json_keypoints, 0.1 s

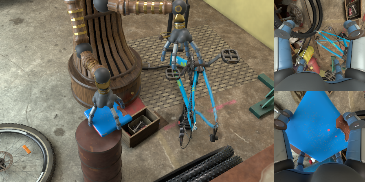R 697 -322 550, 10 1 -99, 99 12 10, 195, tips 0 -115 175, 107 0 179, 0 117 174, -104 0 180. L 720 131 791, 40 -7 -91, -78 -54 -30, 195, tips 0 110 179, 110 0 179, 0 -110 179, -110 0 179. Camera 1664 -754 1846, -58 37 -72, 51 86 4
{"right": {"points": [685.0, -323.2, 669.4, 590.6, -335.3, 539.2, 803.4, -309.3, 560.7], "thumb": [0.0, -115.4, 175.1], "index": [107.2, -0.3, 178.8], "middle": [-0.2, 117.1, 173.9], "ring": [-104.2, -0.3, 179.5]}, "left": {"points": [671.8, 140.2, 900.4, 635.2, 72.7, 758.6, 804.1, 189.9, 822.7], "thumb": [0.0, 109.8, 178.8], "index": [109.9, 0.0, 178.8], "middle": [0.0, -109.8, 178.8], "ring": [-109.8, 0.0, 178.8]}}

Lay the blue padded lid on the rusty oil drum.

{"right": {"points": [721.0, -365.6, 663.0, 616.8, -377.5, 540.5, 830.8, -353.3, 545.6], "thumb": [0.0, -84.0, 183.1], "index": [52.0, -0.8, 183.8], "middle": [0.0, 67.9, 183.5], "ring": [-51.3, 0.8, 183.4]}, "left": {"points": [671.7, 140.4, 900.4, 635.0, 72.8, 758.7, 804.0, 190.1, 822.7]}}
